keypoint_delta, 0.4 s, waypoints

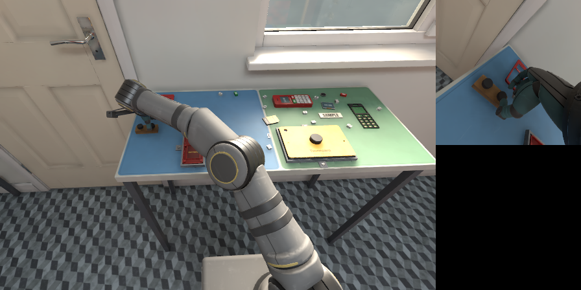R -227 495 544, 0 100 0, -5 0 100, 16, tips 14 20 91, 14 59 92, 5 37 62. Base. Head -3 48. Camera 1326, 0 74 67, 100 0 0

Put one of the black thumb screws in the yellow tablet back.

R500516500499500504500500495t500501499i500500500m500500499 B500500500 E499500
